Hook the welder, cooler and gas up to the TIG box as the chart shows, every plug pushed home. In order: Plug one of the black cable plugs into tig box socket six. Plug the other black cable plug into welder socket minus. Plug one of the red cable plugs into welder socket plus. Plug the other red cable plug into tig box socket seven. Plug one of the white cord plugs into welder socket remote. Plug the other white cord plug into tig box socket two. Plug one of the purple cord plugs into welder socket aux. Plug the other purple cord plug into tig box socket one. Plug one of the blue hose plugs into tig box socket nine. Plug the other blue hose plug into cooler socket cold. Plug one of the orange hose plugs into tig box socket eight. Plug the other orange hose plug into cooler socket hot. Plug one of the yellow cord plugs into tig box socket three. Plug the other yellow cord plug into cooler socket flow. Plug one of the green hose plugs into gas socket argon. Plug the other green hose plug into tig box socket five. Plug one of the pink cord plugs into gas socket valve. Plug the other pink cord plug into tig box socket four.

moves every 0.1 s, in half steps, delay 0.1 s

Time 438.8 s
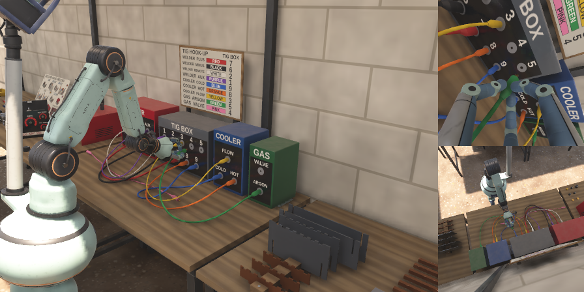C519 R461656669560542568579455459012t500483645i508503643m486508645e404549599

R537510538493506507500
R523506523496502502500
R512502511t499513493i502500501m512485490
Rt499510495i504501502m509487493
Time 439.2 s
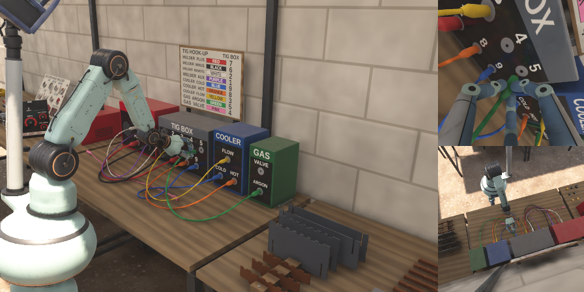C519 R470659677561550562579457457012t500483645i509503643m486508645e406552602

Rt499511495
Rt499513494
Rt500509496i494500496m507491495
Rt500507497i496501497m505493496
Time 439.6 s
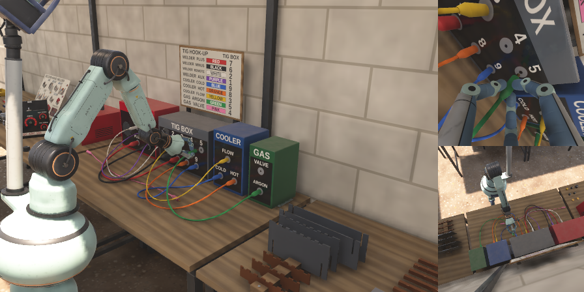C519 R470659677561550562579457457015t500483645i512504645m486508645e406552602

hold
Rt499508496i501500500m507491495
Rt499506497i504501502m505492496
hold
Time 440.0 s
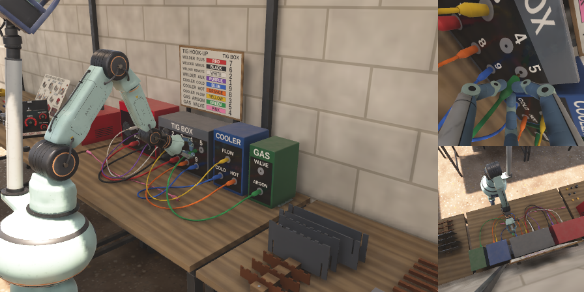C519 R470659677561550562579457457014t500483645i509505642m485509645e406552602

R502500501i498500500m506492496
R510502507
R518504512
R517504511i501501501m505492497
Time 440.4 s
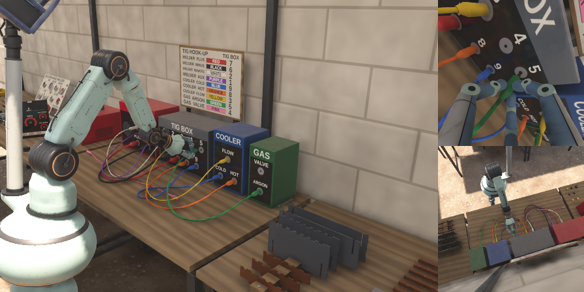C519 R471659678561550562579457457014t500483645i510505643m485509645e406553603

R510502507
R507502505
R505502503i498499499m507492496
R503502502
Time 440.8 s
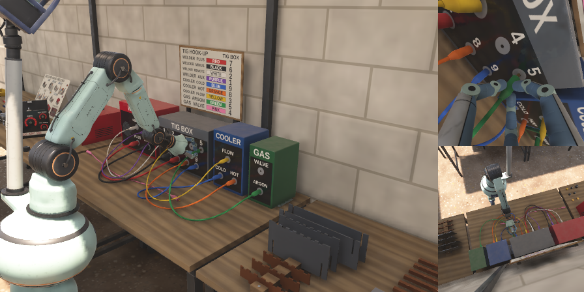C519 R474660679561550562579457457015t500483645i511506644m485509646e408554604

hold
Rt499508497m508491495
Rt499509496i496498497m510490493
Rt499511495i494496496m512489492
Rt499512494i492495494m514487490
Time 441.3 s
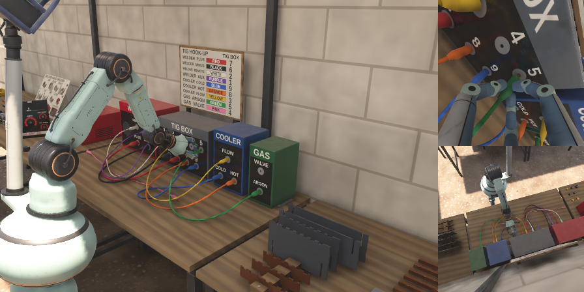C519 R474660679561550562579457457014t500483645i510505643m485509645e408555604

Rt499510495i496497497m511490493
hold
R502500501499502502500t499512494i494496496m513488491
R507494505490502510500t499510496i497497499m510490494
